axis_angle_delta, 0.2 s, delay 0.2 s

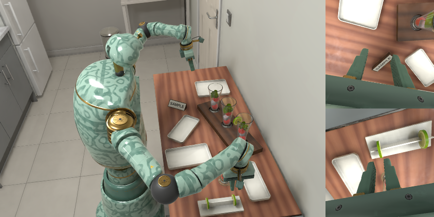R 495 -410 129, 1 0 -100, -100 1 -1, 17. L 448 318 242, 18 0 -98, 0 -100 0, 43. Base. Camera 228 -1043 1083, 2 77 -64, 99 -9 -8

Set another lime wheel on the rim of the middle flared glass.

right position: 0.0 0.0 -1.2; rotation: 0.63 -0.45 -0.64 0.7
left position: 0.0 0.0 0.0
base: 0.0 0.0 0.0
